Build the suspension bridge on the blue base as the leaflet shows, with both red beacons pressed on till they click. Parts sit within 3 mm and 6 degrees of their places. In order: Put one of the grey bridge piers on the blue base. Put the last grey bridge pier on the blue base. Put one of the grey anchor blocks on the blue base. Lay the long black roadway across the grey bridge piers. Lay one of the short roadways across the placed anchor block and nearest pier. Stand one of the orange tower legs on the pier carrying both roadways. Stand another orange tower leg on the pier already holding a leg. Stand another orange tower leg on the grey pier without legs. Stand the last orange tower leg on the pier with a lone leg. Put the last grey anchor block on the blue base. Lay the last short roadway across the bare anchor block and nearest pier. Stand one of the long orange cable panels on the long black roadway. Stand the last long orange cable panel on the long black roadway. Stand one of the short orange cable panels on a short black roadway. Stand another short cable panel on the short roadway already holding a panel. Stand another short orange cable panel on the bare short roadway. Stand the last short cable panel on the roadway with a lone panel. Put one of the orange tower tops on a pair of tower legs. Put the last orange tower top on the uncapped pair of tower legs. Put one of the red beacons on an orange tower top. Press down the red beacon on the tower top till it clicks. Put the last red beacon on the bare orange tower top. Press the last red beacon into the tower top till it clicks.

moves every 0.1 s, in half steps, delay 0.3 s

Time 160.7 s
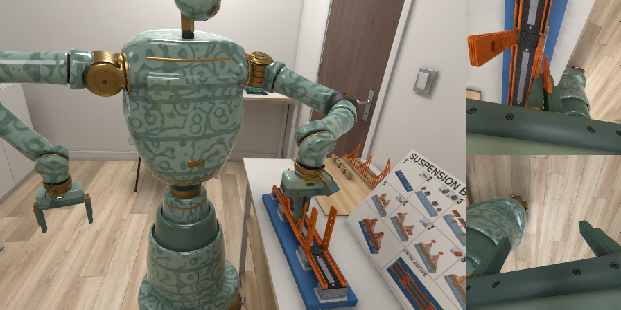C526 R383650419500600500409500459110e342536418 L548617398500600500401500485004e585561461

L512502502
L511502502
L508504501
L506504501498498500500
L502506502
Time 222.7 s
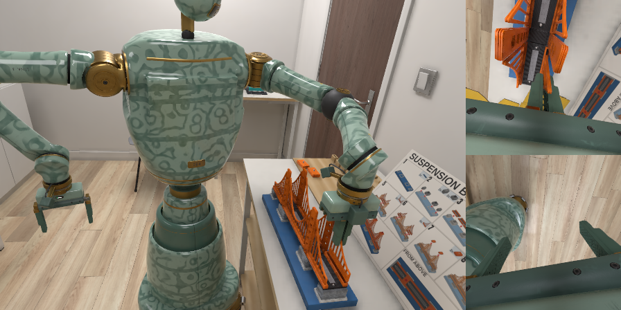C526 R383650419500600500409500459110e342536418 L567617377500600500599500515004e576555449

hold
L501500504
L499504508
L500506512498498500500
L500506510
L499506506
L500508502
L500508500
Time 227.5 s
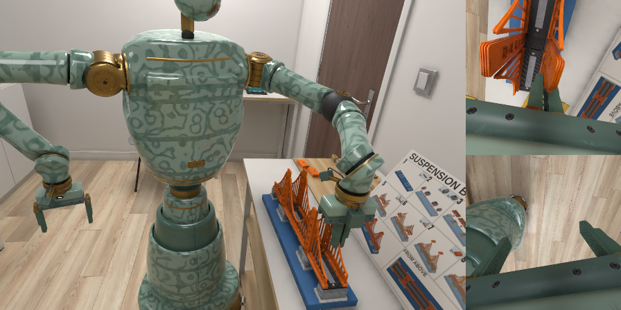C526 R383650419500600500409500459110e342536418 L567621379500600501599500515004e577558450

hold
hold
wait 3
L500500502500500500510
L500500502500500500505
L500496500500500500497
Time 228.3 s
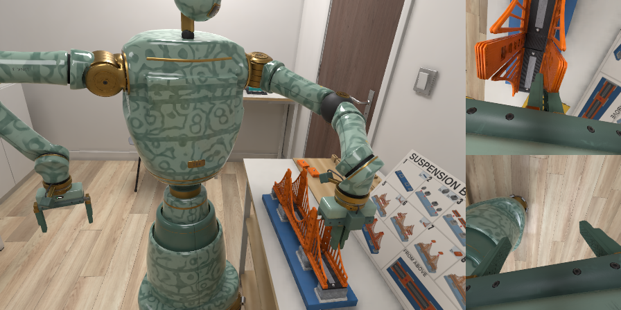C526 R383650419500600500409500459110e342536418 L567621379500600501599500515004e577558450

L500476500
L500452500
L500422502498498500500
L507410507500494500500
L537436530500476500500
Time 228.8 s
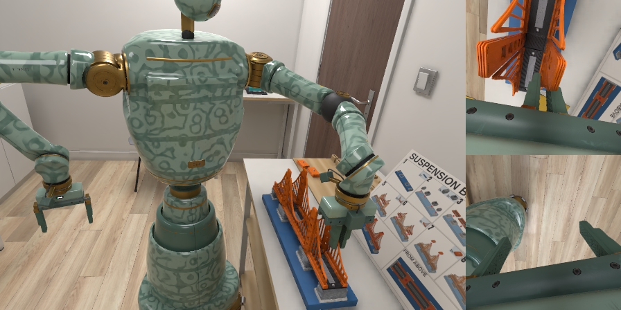C526 R383650419500600500409500459110e342536418 L567618379500600501599500515011e577555450

L568478556500456500500
L587510573500444502503
L586520579500440502500
L574524585502436500497e546494584
L561522590502434500535
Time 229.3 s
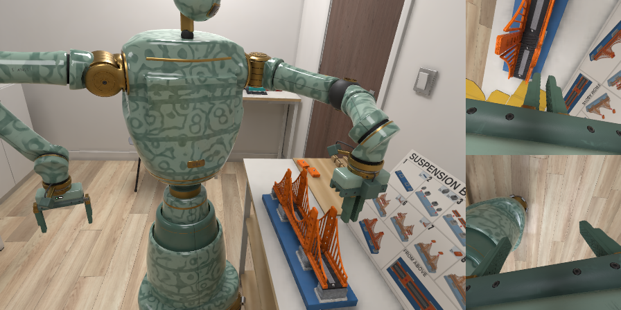C526 R383650419500600500409500459110e342536418 L576605387500600500593500536011e587549461

L549522593500432500500
L536524598500434500500
L522524600502434500500
L512522601502432500500
L504522603502432500500
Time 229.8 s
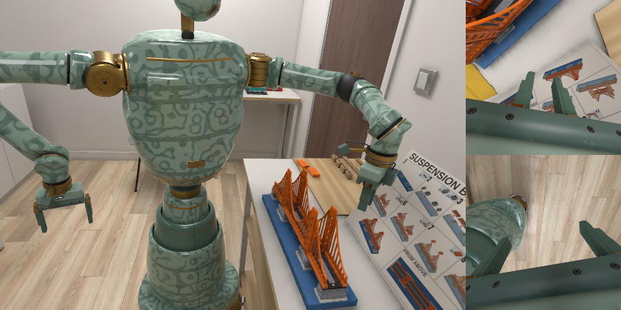C526 R383650419500600500409500459110e342536418 L593611410500600500558501582049e597548485

L502524603500432500500
L502524601500434502500
L502524603502432502500
L500522603502432502500
L498522604502432500500
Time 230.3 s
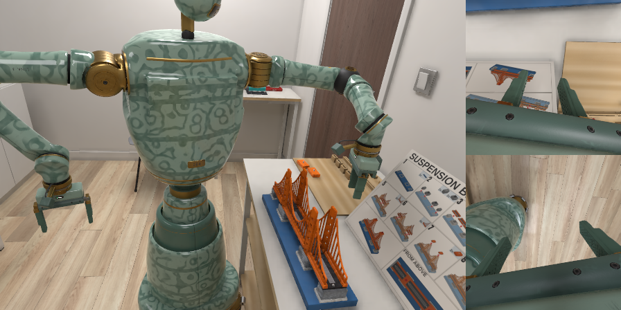C526 R383650419500600500409500459110e342536418 L596617436500600499500501600049e599548510

L496524604500434500500
L494524604500434500500
L492524605502432500500
L490522605502432500500e458484582
L490522603500434500500e452484579
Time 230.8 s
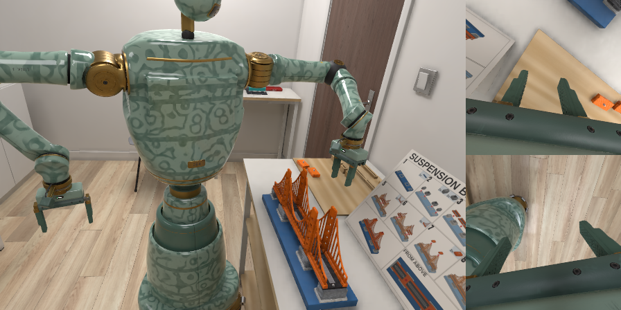C526 R383650419500600500409500459110e342536418 L596624463500600499443501582049e593544534

L488522603500434500500e447482575
L489524607502432502500e444480570
L488522603500434502500
L490522599500438500500
L490524589502444500500e450484544
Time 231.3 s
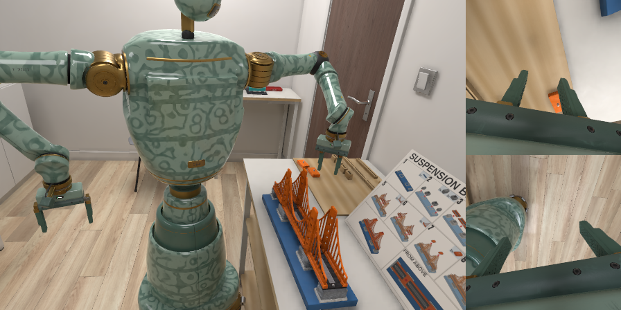C526 R383650419500600500409500459110e342536418 L593631493500600499404500527049e580539555

L492528562502462500500
L497532531500480500500
L500522510
hold
L498498502502500500500
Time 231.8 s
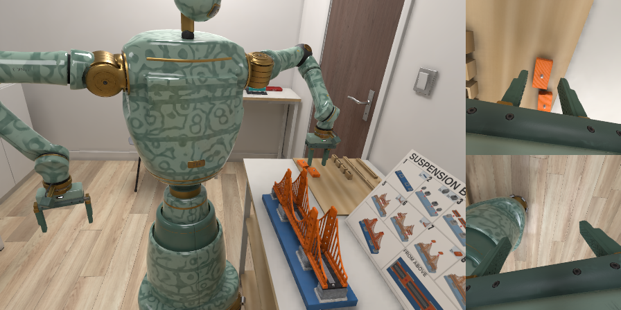C526 R383650419500600500409500459110e342536418 L590637511500600499401500488049e571537564

hold
L500500500
L502504500
L502518500
L500532500
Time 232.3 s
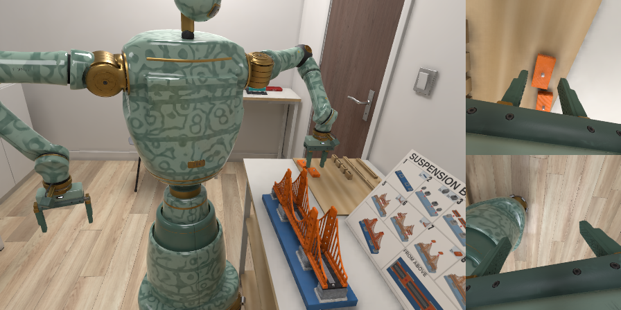C526 R383650419500600500409500459110e342536418 L590639512500600500401500486049e571537564

L500538500e516520487
L500534500
L500518500
L500506500
hold
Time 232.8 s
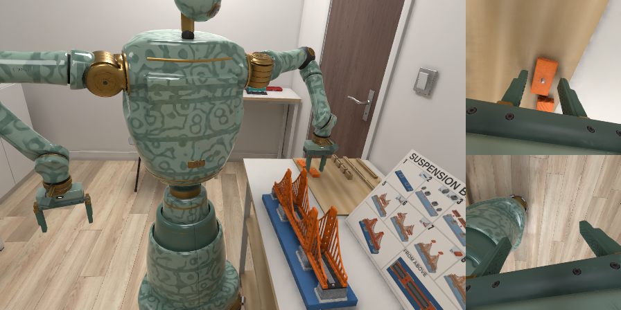C526 R383650419500600500409500459110e342536418 L591645512500600500401500486049e575540561

L500500500500500500479
hold
hold
hold
L500496500
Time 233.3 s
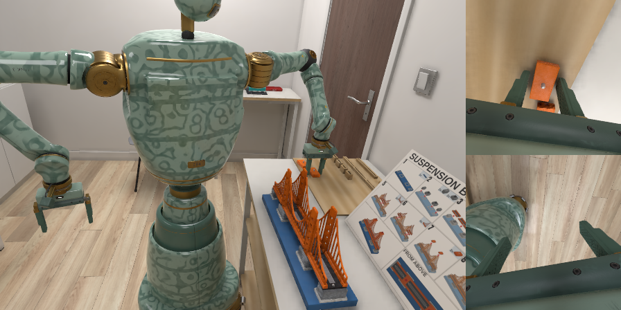C526 R383650419500600500409500459110e342536418 L591647512500600500401500486030e575540560

L500480502
L500460502
L500442500e471478523
L500434500e468476525
L500442500
L500460500
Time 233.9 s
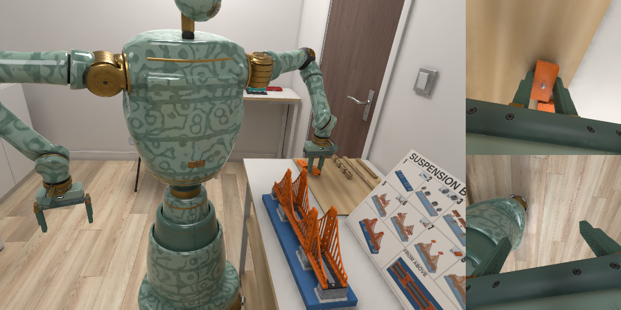C526 R383650419500600500409500459110e342536418 L591642512500600500401500486030e572537563

L500478500
L500492500
hold
hold
hold
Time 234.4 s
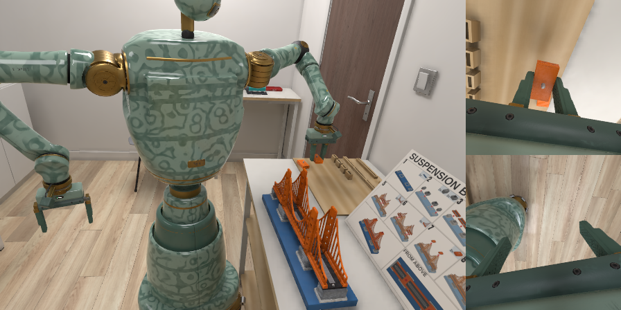C526 R383650419500600500409500459110e342536418 L591631512500600500401500486030e567533566

L497494478500492500500
L490486453500482500500
L484478424500472500500e541512467
L481472404500466500500e554518455
L477468392498462500500e561522440
L476466388498460500500e564524431
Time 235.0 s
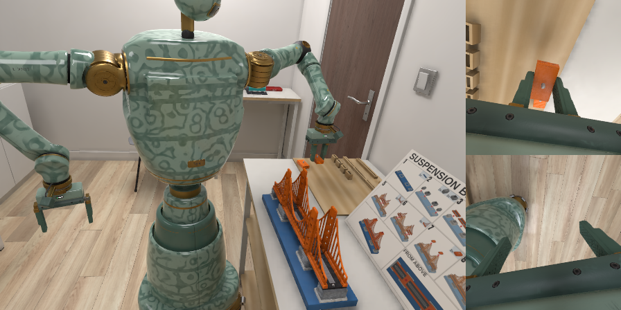C526 R383650419500600500409500459110e342536418 L589629506500600500403500477030e573534562

L476468390500458500500
L476466388500458500500
L476468388500458500500
L476466388498458498500
L476466388498458498500
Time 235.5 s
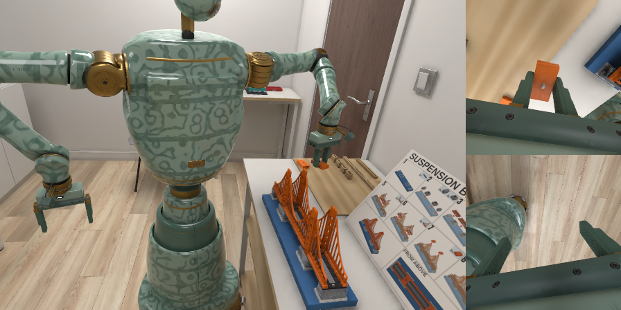C526 R383650419500600500409500459110e342536418 L583620475500600500418500442030e589541543

L476466388498458500500
L476468388500458500500
L476468388500458500500e516506382
L476466388498458500500
L478466390498458498500
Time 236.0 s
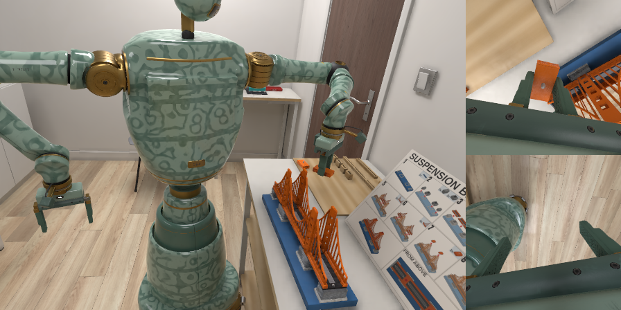C526 R383650419500600500409500459110e342536418 L577612449501600500442500419030e599548514

L476466390498458498500
L476468390498458500500
L476468390500460500500
L477468392500460500500
L477468396498462498500
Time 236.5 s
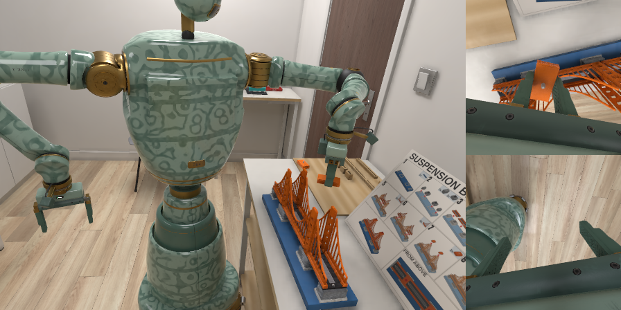C526 R383650419500600500409500459110e342536418 L571602417501600500480500402030e597546484

L481474406498464498500
L488494435498474500500
L494514464498486500500
L500518486
L502508498498498498500
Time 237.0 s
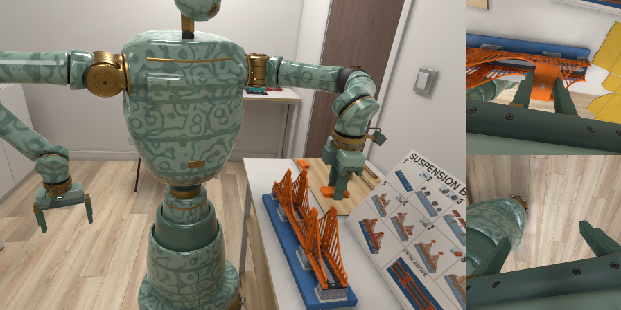C526 R383650419500600500409500459110e342536418 L565595393501600501510501400030e587541461

hold
L500500502
hold
hold
hold
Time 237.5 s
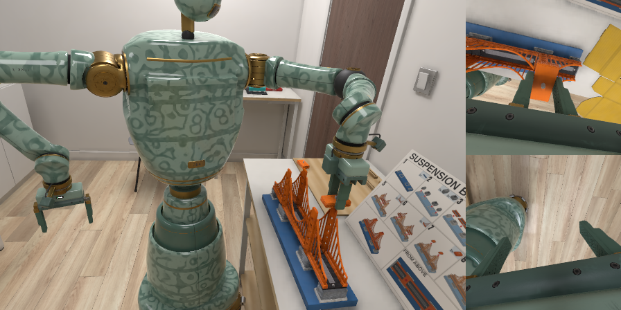C526 R383650419500600500409500459110e342536418 L565598390502600500514500401030e586542459

hold
hold
L502498502
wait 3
L496500501
L492502499
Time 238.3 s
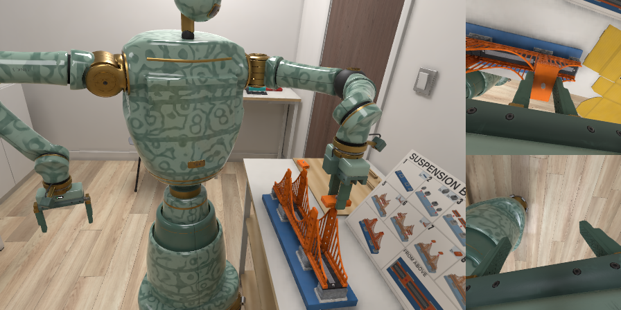C526 R383650419500600500409500459110e342536418 L565598390502600500514500401030e586542459

L490502500
L488502500500498502500
L488502498
L488502498
L488502498
L488500500
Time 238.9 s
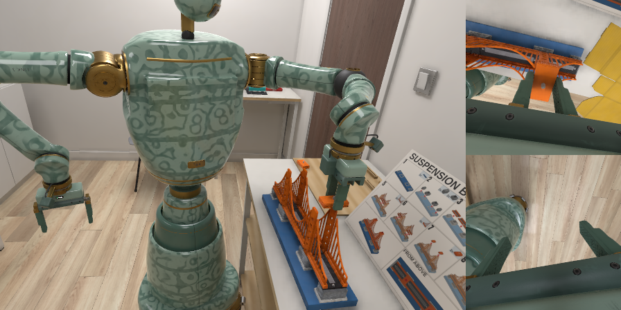C526 R383650419500600500409500459110e342536418 L563598390501600500515500401030e586542459

L490502500
L494506499
L498510500
L500510500
L500508502
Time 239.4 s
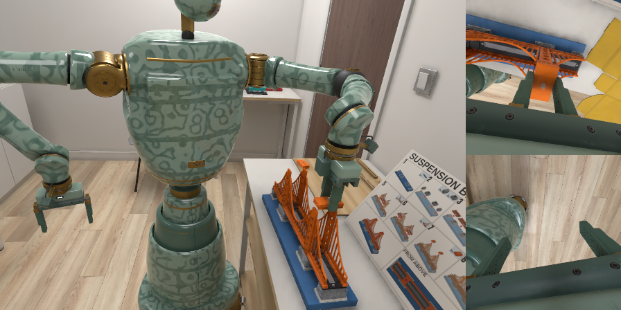C526 R383650419500600500409500459110e342536418 L560599389501600500515500401030e585543457

L500508502
L500508502
L500498500
hold
hold
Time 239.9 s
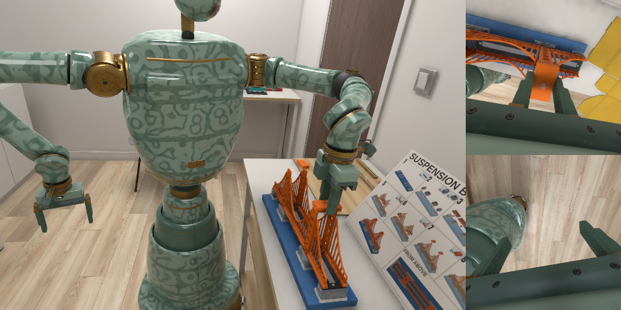C526 R383650419500600500409500459110e342536418 L560601389501600500515500401030e585544457

hold
hold
hold
hold
L498496502500498498500
L498494502
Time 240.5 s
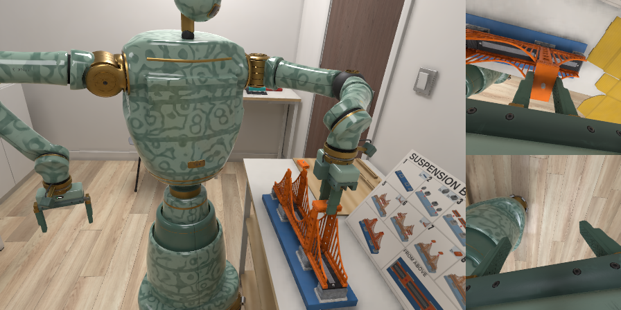C526 R383650419500600500409500459110e342536418 L560601389501600500515500401030e585543457

L498496500
hold
L500504500
L500508502
L500508502
L500498500
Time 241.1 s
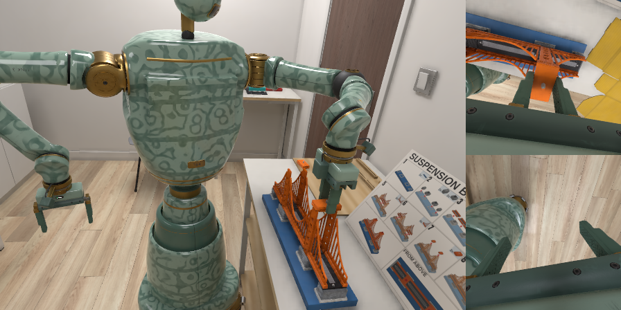C526 R383650419500600500409500459110e342536418 L560601389502600500516500401030e584543457

hold
hold
L500500502
hold
hold
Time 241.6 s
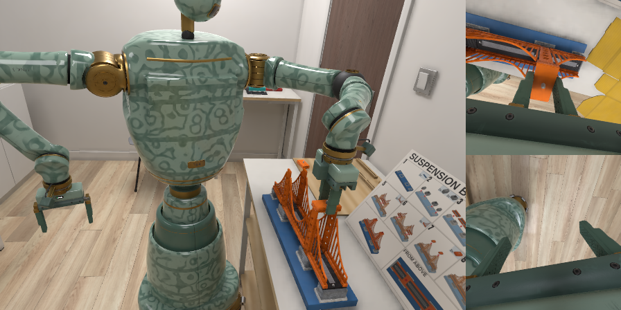C526 R383650419500600500409500459110e342536418 L560601389502600500516500401030e584543457

hold
L500496500
L500494500500500498500
hold
hold
L500502502
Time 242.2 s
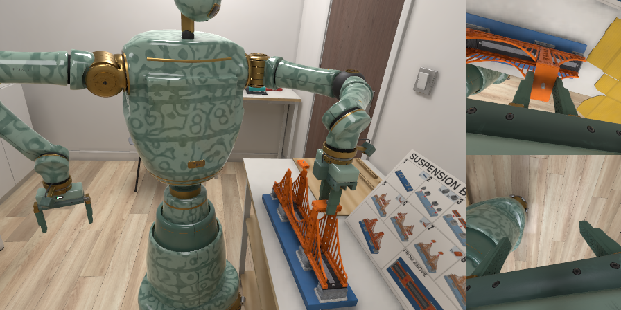C526 R383650419500600500409500459110e342536418 L560601389502600500516500401030e584543457

L500506502
L500510502
L500498500
hold
hold
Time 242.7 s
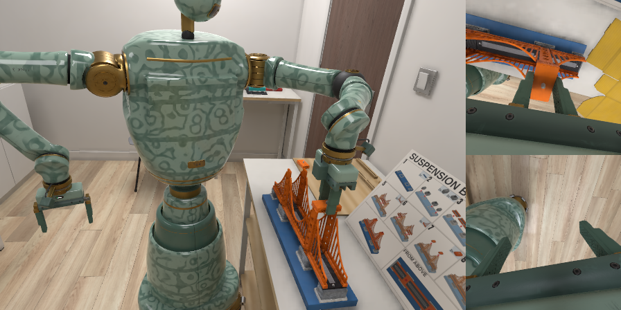C526 R383650419500600500409500459110e342536418 L560601389503600500516499401030e584543457

hold
hold
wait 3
L498496500500500498500
hold
L498496500
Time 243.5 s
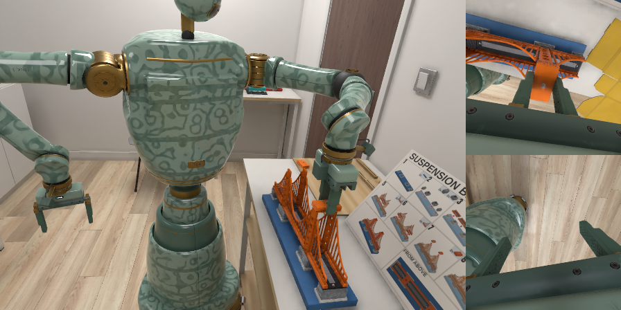C526 R383650419500600500409500459110e342536418 L560601389503600500516500401030e584543457

L500500502
L500506502
L500508500
L500508500
L498508500
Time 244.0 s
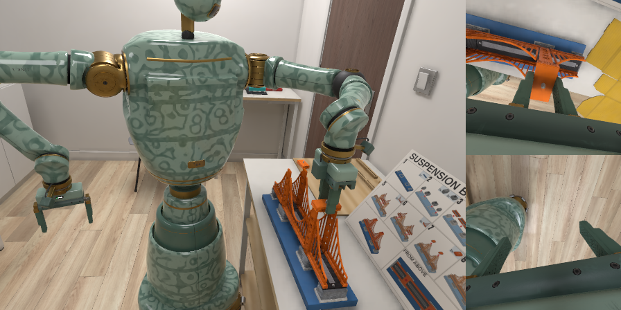C526 R383650419500600500409500459110e342536418 L560601389504600500516499401030e584543457

L500508502
L500508502
L500506502
L500504500
L500500500
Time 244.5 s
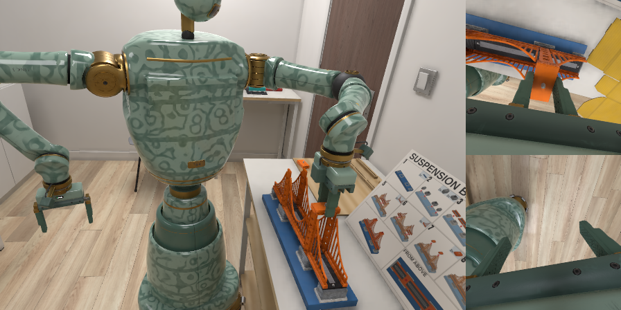C526 R383650419500600500409500459110e342536418 L560603389503600500516499401030e584544457

hold
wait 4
L500500500500500500510
hold
hold
L500498502
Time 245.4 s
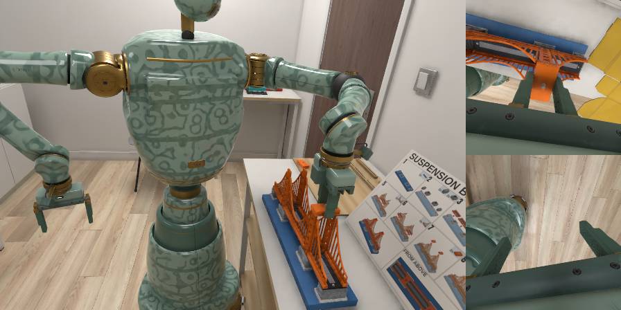C526 R383650419500600500409500459110e342536418 L560604389503600500516499401030e584544457

L500494502
L500474500
L501452506500502500500
L509446531500510500500
L520456564500518500500
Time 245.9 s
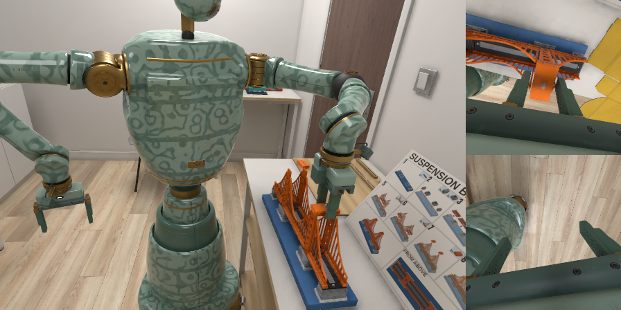C526 R383650419500600500409500459110e342536418 L560602389504600500516499401040e584543457

L529486591500526502500
L533518606502532502509
L536534612502536502500
L535536616502536502500
L535536616502534500500
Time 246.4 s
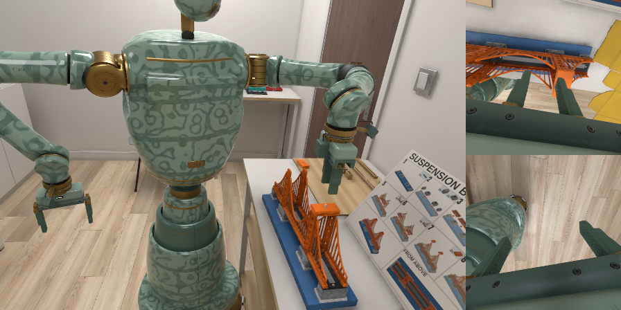C526 R383650419500600500409500459110e342536418 L566596409503600499495499400049e593540472

L535538616502534500500
L533538616502536502500
L529536617502536502500
L527536617502536500500
L525536618502536500500
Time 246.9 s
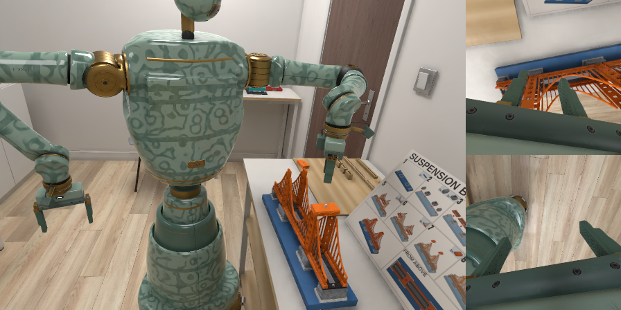C526 R383650419500600500409500459110e342536418 L574605435502600499467500406049e600546503

L521536616502534502500
L519534617502534502500
L515534619502534500500
L513534617502534500500e440474605
L509536618502536500500e431474600
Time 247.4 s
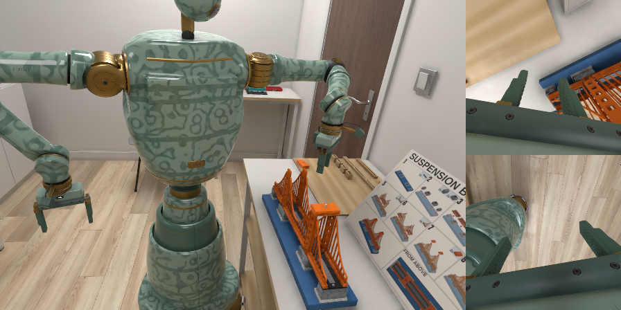C526 R383650419500600500409500459110e342536418 L580615466501600499439500421049e593543536

L507536618500536502500e422476594
L505534619502536502500e418478584
L503534619502536500500e415480574
L503534619502536500500e413482565
L505534617502534500500e417482554
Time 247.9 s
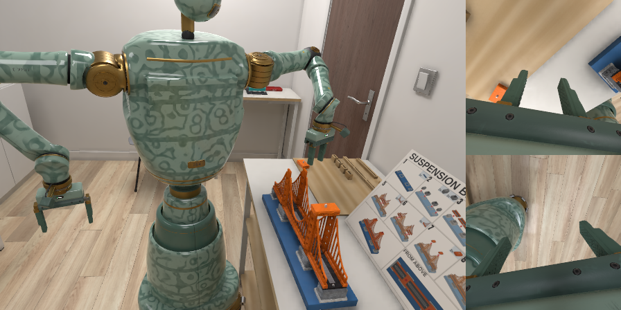C526 R383650419500600500409500459110e342536418 L582624496500600499417500444049e574537561

L504534613502532500500e427484540
L502532603502530500500e453472520
L501534571502522500500e490474500
L502534538502512500500e517484489
L502522514e517494491
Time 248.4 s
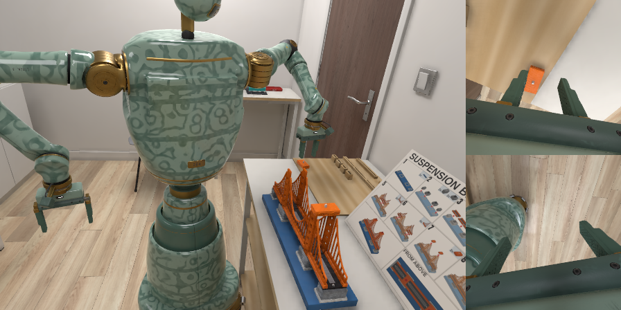C526 R383650419500600500409500459110e342536418 L583633525500600500405500470049e555532573

L501508504500502500500
hold
hold
hold
hold
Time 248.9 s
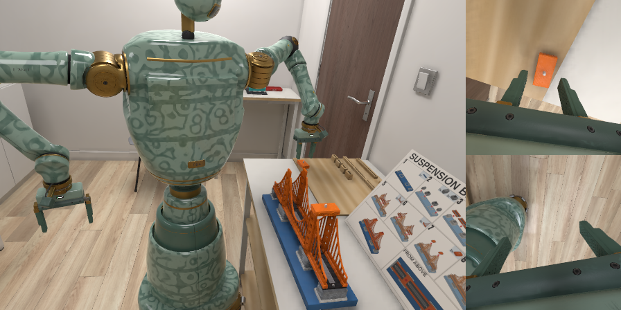C526 R383650419500600500409500459110e342536418 L583638530500600500403500475049e557530572

hold
L500500498
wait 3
L500518498
L500536498500500502500
L502542498
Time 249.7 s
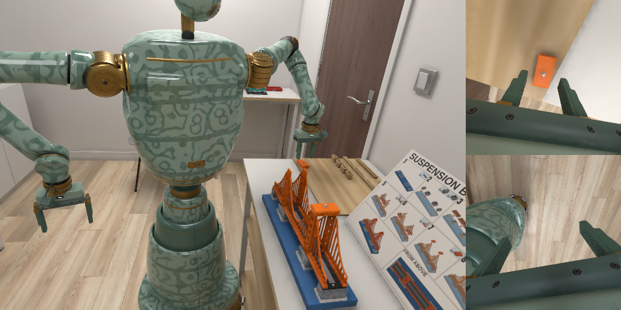C526 R383650419500600500409500459110e342536418 L583638530500600500403500475049e557530572

L502536500e514528496
L498520502
L498506500
hold
L500500500500500500478
